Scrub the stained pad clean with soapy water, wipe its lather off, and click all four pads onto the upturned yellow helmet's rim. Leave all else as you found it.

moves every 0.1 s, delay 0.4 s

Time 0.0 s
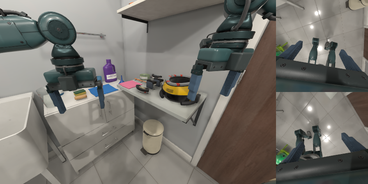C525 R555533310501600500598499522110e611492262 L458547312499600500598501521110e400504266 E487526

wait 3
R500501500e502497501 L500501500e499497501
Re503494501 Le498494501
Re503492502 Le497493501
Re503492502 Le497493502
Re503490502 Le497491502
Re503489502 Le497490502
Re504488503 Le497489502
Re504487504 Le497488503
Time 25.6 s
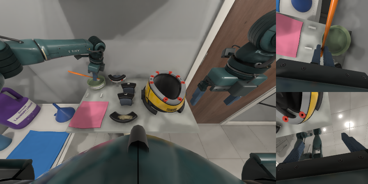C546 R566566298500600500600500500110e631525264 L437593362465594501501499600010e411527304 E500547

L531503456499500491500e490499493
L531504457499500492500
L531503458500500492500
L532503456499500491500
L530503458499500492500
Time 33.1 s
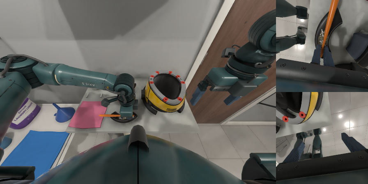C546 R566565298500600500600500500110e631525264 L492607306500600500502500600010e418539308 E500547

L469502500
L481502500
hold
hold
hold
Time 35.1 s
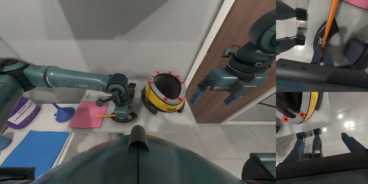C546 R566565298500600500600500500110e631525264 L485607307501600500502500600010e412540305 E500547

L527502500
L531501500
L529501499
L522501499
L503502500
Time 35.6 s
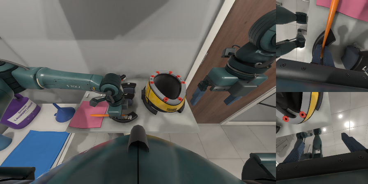C546 R566565298500600500600500500110e631525264 L482607307500600500502500600010e407540302 E500547

L481501501
L466501501
L461502501
L464502501
L469502501
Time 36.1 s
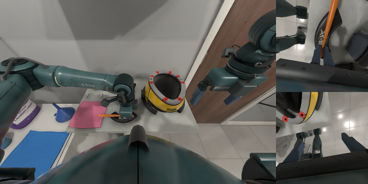C546 R566565298500600500600500500110e631525264 L490607307500600500502500600010e416541307 E500547

L482502501
L493502500
hold
hold
L500502500
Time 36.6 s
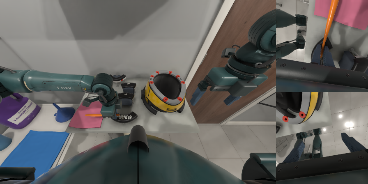C546 R566565298500600500600500500110e631525264 L473607307501600500502500600010e400541298 E500547

L506502500
L514502500
L520501499
L522502499
L521502499
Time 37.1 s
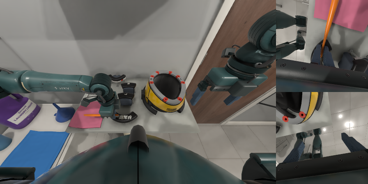C546 R566565298500600500600500500110e631525264 L473607307500600500502500600010e399541297 E500547

L517502499
L506502500
L493502501
L485502501
L482501500
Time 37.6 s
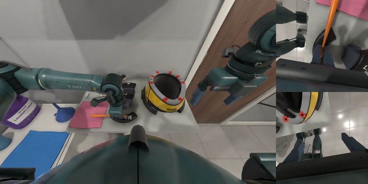C546 R566565298500600500600500500110e631525264 L482607307500600500502500600010e407541302 E500547

L483501500
L486501501
L496501500
L507502500
L515502500
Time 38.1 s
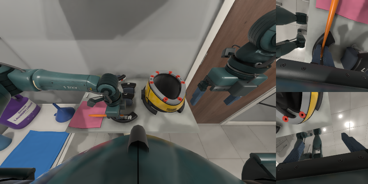C546 R566565298500600500600500500110e631525264 L478607307501600500502500600010e404541300 E500547

L518502500
L517502500
L513501500
L502501500
L490501500
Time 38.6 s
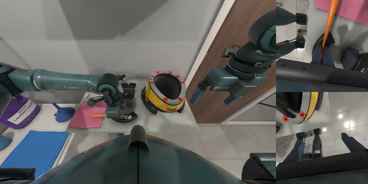C546 R566565298500600500600500500110e631525264 L479607307500600500502500600010e404542301 E500547

L481501501
L478501501
L479501501
L483501500
L490501500
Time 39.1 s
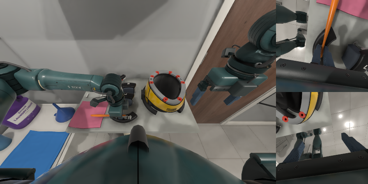C546 R566565298500600500600500500110e631525264 L480607307501600500502500600010e406542302 E500547

hold
hold
hold
L499490501
L498480504
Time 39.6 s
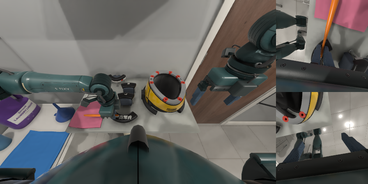C546 R566565298500600500600500500110e631525264 L472607307500600500502500600010e398542297 E500547

L496476511
L492479520
L486488531
L482498540
L480504544
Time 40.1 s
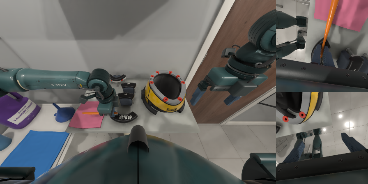C546 R566565298500600500600500500110e631525264 L472602308500600500502500600010e398540296 E500547

L479506546
L479506546501499500500
L480507545
L481508542e508499507
Re501502500 L483511537e510501508
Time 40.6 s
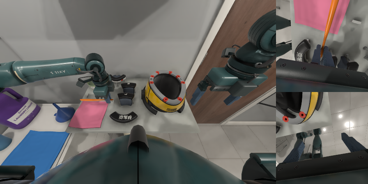C546 R566565298500600500600500500110e631525264 L463599327500600499502501600010e396537295 E500547

L489517525
L495524513
L498526505
L500524501
L500520500
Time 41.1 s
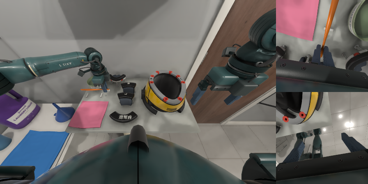C546 R566565298500600500600500500110e631525264 L453603349500600500501500600010e399539297 E500547

L500515500500499500522
L500507500
hold
hold
hold
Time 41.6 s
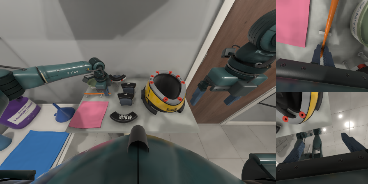C546 R566565298500600500600500500110e631525265 L452616351500600500501500600010e401545298 E500547

hold
hold
hold
L500488500
L500476499
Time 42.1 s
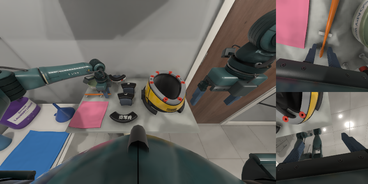C546 R566565298500600500600500500110e631525265 L452617351500600500501500600032e401545298 E500547

L498467494
L495465488500500500506
L490470477
L485478467499500500506
L482484461
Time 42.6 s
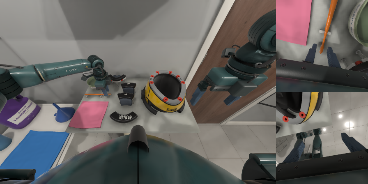C546 R566565298500600500600500500110e631525264 L452610351500600500501500600032e401543298 E500547

L480487457500500500504
L480489457
L481489459499500500503
L486491468e484493474
L490494477e488494480
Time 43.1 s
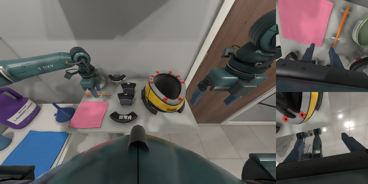C546 R566565298500600500600500500110e631525264 L445597335500600500501500600047e389537288 E500547

L495498488e494500490
L498500496e498502497
hold
hold
L498511501
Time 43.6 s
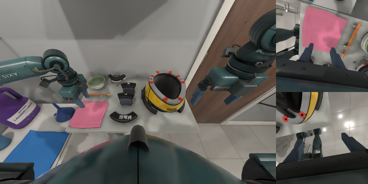C546 R566565298500600500600500500110e631525265 L437592318500600500501500600050e378535273 E500547

L495522501
L493532501
L493536501
L494535500
L495529500
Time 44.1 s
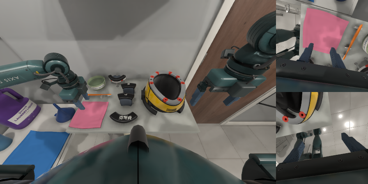C546 R566566298500600500600500500110e631526264 L436596318500600500501500600050e377536272 E500547

L497523500
L499518501
L499516501
L500514500e502500504
L500508500e501500502
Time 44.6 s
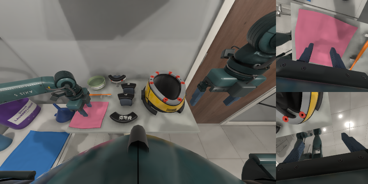C546 R566566298500600500600500500110e631526264 L433613318500600500501500600050e377542271 E500547

L500504500e500502500
L500505500500500500490e501502501
L500504500500500501490
L500504500500500500490
L500504500500500500490
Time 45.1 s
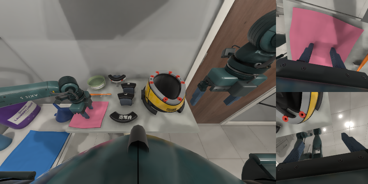C546 R566566298500600500600500500110e631526265 L433618318500600500501500600050e377543272 E500547

L500504499500500500490
L500504499500500500490
L499504499500500500490
L499504500500500500490
L499504500500500500490
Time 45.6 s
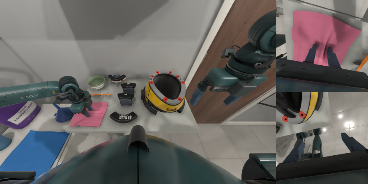C546 R566566298500600500600500500110e631525265 L433618318500600500501500600030e377543272 E500547

L500504500499500500494
L500504500499500500495
hold
hold
hold
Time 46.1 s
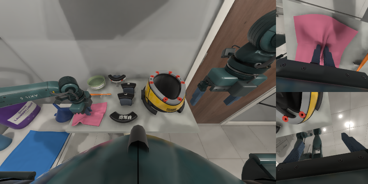C546 R566566298500600500600500500110e631525265 L433618318500600500501500600007e377543272 E500547

hold
hold
hold
hold
hold
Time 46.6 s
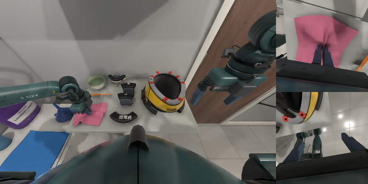C546 R566566298500600500600500500110e631525265 L433618318500600500501500600006e378543272 E500547

hold
hold
hold
hold
hold
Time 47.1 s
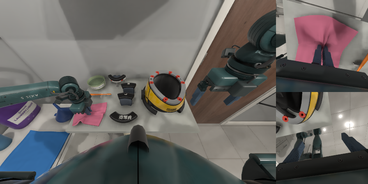C546 R566566298500600500600500500110e631525265 L433618318500600500501500600006e378543272 E500547

hold
hold
hold
hold
hold
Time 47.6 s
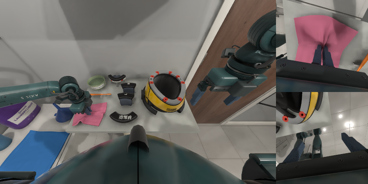C546 R566566298500600500600500500110e631525265 L433618318500600500501500600006e378543272 E500547

hold
hold
hold
hold
hold
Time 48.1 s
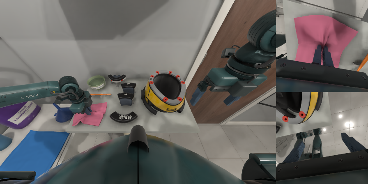C546 R566566298500600500600500500110e631525265 L433618318500600500501500600006e378543272 E500547

hold
hold
hold
hold
hold
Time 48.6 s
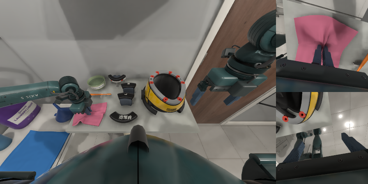C546 R566566298500600500600500500110e631525265 L433618318500600500501500600006e378543272 E500547

hold
hold
hold
hold
hold
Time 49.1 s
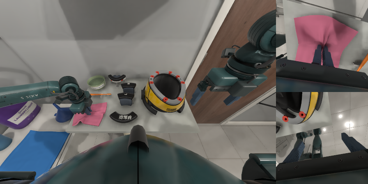C546 R566566298500600500600500500110e631525265 L433618318500600500501500600006e378543272 E500547

hold
hold
hold
hold
hold
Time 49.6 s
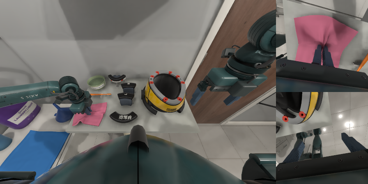C546 R566566298500600500600500500110e631525265 L433618318500600500501500600006e378543272 E500547

hold
hold
hold
L500492500
L500478500
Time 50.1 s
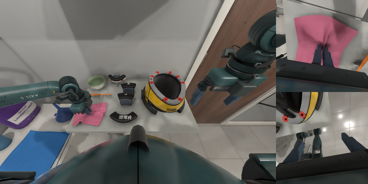C546 R566566298500600500600500500110e631525265 L433618318500600500501500600006e378543272 E500547

L500463500
L501456499
L503455499
L507458499
L513464497
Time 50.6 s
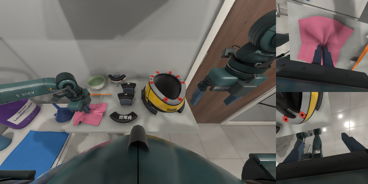C546 R566566298500600500600500500110e631525264 L433612318500600500501500600006e377542271 E500547

L520471495e508487513
L529479493
L536486491
L544493489
L548498488
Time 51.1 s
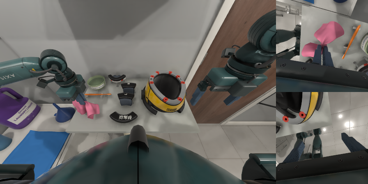C546 R566566298500600500600500500110e631525265 L437590317500600500501500600006e377536271 E500547

L550500487
L549502487e535494534
L541508489
L532514492
L520524495
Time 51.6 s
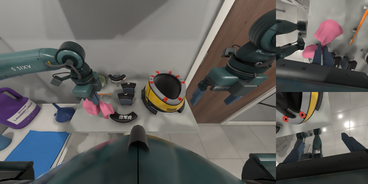C546 R566565298500600500600500500110e631525265 L459584312499600500501500600006e387531285 E500547

L509531498
L503533500
L500531500
L500525500
L500518500
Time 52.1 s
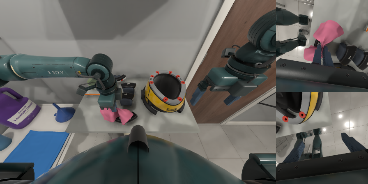C546 R566565298500600500600500500110e631525265 L477592307499600500501500600006e402532299 E500547

L500510500
hold
hold
hold
hold
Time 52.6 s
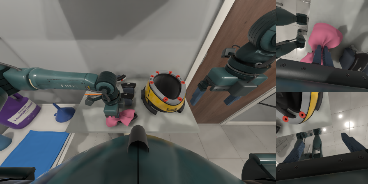C546 R566565298500600500600500500110e631525265 L477605307500600500501500600006e403540300 E500547

hold
L505503500
L513502500
L522501499
L527501499
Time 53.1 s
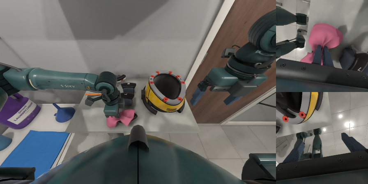C546 R566566298500600500600500500110e631525265 L477605307500600500501500600006e403540300 E500547

L528502498
L527502498
L525501499
L521501499
L507502499
